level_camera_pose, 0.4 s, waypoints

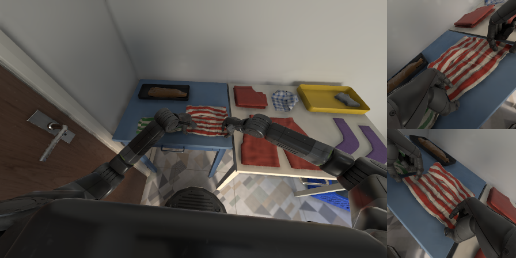R 162 586 355, -20 98 -6, -23 2 97, 13, tips 15 27 124, 15 67 125, 7 44 74, -10 41 66, -21 39 59. L -32 586 379, 13 99 -6, -33 -2 -94, 21, tips 15 -22 124, 15 -72 125, 7 -44 75, -10 -40 66, -21 -39 60. Base. Head 5 55. Camera 1374, 0 84 54, 100 0 0
R541646339480598494477502597013t500500500i500500500m500500500r500500500l500500500 L492646345513599494467498406021t500500500i500500500m500500500r500500500l500500500 B500500500 E500500

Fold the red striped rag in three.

R540647339480598494477502597014i499501500 L492647345513599494467498406021m500500499
